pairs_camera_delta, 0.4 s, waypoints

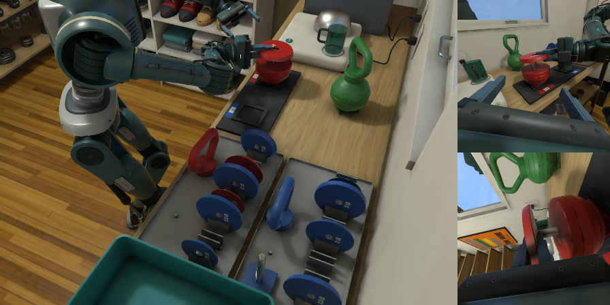R 141 -359 1347, 98 -10 16, -4 70 71, 14. L 62 -487 1484, 51 69 -52, -82 57 -6, 110. Base. Camera 1712, 0 -69 -72

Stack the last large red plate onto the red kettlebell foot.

R: position x=-2 y=+15 z=+16 rotation rx=+0.1 ry=+0.7 rz=-0.6 grip=-14 | L: position x=-1 y=+0 z=+0 rotation rx=+0.0 ry=+0.1 rz=-0.1
